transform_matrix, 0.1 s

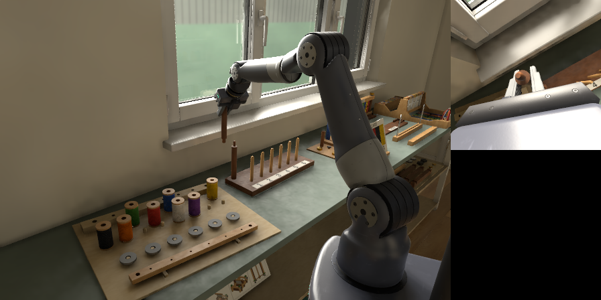R 618 -404 303, 51 -40 -76, -62 -79 0, 21. Base. Camera 120 703 649, 37 -85 -38, -91 -41 1
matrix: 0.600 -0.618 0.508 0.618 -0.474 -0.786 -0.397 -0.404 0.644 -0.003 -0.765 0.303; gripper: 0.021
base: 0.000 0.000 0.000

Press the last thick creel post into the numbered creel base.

matrix: 0.562 -0.678 0.474 0.591 -0.518 -0.735 -0.438 -0.453 0.645 0.001 -0.764 0.300; gripper: 0.000
